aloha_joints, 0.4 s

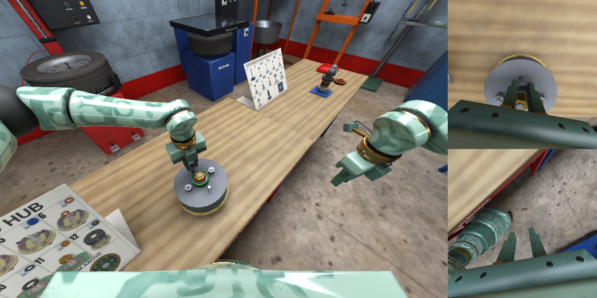R joints 100 80 -102 129 -125 101 -3, 342 -346 190, 0 0 -100, 36 -93 0, 27. L joints 98 30 -108 107 -118 87 83, 427 114 142, 0 1 -100, 52 -85 -1, 20. Torso joints 373. Base. Head 0 50. Camera 129 -1 585, 64 0 -77, 0 -100 0
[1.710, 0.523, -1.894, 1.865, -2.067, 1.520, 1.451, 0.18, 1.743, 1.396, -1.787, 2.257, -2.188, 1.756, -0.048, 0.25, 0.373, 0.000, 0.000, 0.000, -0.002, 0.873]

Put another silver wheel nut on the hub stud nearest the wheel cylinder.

[1.688, 0.519, -1.903, 1.851, -2.078, 1.504, 1.453, 0.00, 1.745, 1.392, -1.785, 2.253, -2.186, 1.759, -0.051, 0.25, 0.372, 0.000, 0.000, -0.001, -0.001, 0.873]
